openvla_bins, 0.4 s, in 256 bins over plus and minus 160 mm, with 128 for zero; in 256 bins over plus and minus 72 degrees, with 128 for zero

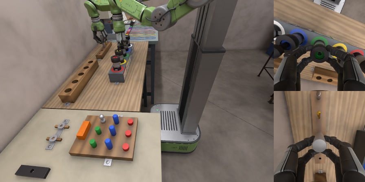R -280 -395 1058, 8 71 70, 99 2 -13, 17, tips 19 -16 146, 18 17 147, -18 7 143, -18 -4 143. L -98 -293 853, 7 77 64, 19 62 -76, 33, tips 19 25 146, 18 -24 146, -18 -22 146, -18 22 146. Base. Camera 1304, -7 -77 -64

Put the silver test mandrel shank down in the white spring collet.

144 103 100 126 117 119 5 128 128 128 128 128 128 128 128 128 128 128 128 128 128 128 135 193 182 37 128 128 128 128 128 128 128 128 128 128 128 128 128 128 128
